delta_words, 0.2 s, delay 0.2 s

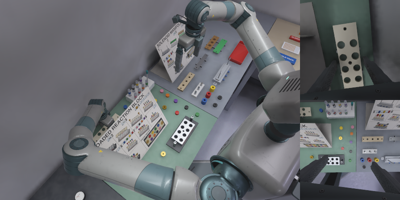R 166 696 653, 0 100 0, 70 0 71, 128. L -267 1073 478, 0 100 0, -82 0 58, 78. Base. Camera 1095, -1 85 53, 100 1 0

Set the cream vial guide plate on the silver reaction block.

R right 0 tipaway 0 L down 2 tipaway 0 close 40 B500500500
